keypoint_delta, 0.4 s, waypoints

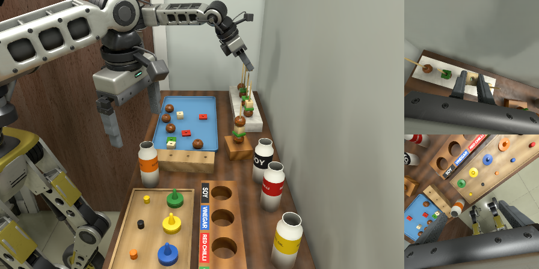R -124 290 505, 3 100 9, -47 9 -88, 110. L 161 355 1014, 57 82 5, 10 0 -99, 22. Base. Camera 551, 0 53 85, 100 0 0

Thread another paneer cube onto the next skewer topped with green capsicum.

R500500500 L501527501501499505502499496 B500500500
